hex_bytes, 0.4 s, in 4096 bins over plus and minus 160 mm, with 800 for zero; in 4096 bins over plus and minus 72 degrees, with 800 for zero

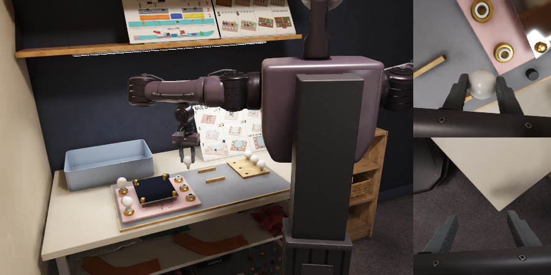R 566 537 1264, 0 100 0, 28 0 96, 69. L -106 561 1283, 0 100 1, -97 0 25, 38. Base. Camera 1459, -1 34 94, 100 4 0

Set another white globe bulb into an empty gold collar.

8008008008008008005F0C01B808157FD806485AC8800800800
